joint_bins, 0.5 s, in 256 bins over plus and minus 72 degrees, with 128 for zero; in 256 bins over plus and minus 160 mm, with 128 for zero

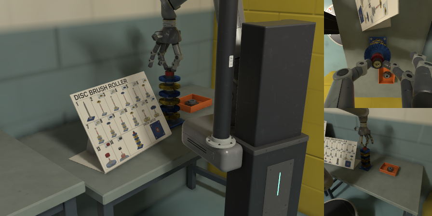R joints -8 10 -9 102 -22 82 -40, 541 0 276, -1 0 -100, 97 26 -1, 28, tips 0 -29 176, 30 95 176, 0 23 177, -30 94 176. Torso joints 638. Base. Camera -873 792 651, 83 -44 -34, -47 -88 0

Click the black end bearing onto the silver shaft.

128 123 128 123 123 140 124 117 128 114 128 128 151 114 128 144 128 128 150 114 128 128 128 128
